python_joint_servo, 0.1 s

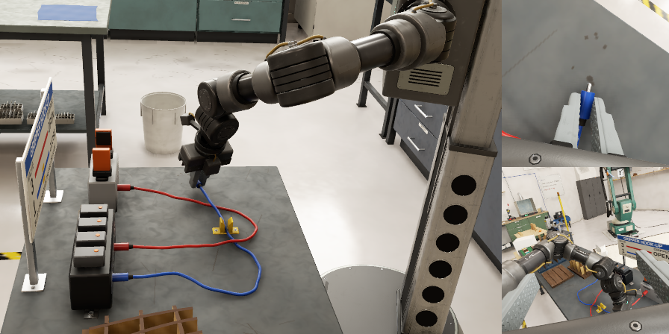R joints 114 26 -72 144 -32 -32 -44, 331 81 530, 24 97 -7, 97 -24 3, 110. L joints 90 58 -119 103 -39 -3 -97, 524 350 25, 25 -30 -92, -75 -66 1, 13. Torso joints 730. Camera 209 1582 766, 13 -87 -48, -98 -19 8
right.servo_j([1.996, 0.461, -1.257, 2.508, -0.565, -0.567, -0.761])
right.gripper.move(0.110)
left.servo_j([1.571, 1.010, -2.071, 1.800, -0.686, -0.058, -1.695])
left.gripper.move(0.013)
torso.move(0.730)

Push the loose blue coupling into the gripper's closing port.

right.servo_j([1.997, 0.463, -1.255, 2.506, -0.565, -0.562, -0.761])
left.servo_j([1.558, 0.902, -2.036, 1.715, -0.701, -0.076, -1.560])
left.gripper.move(0.000)
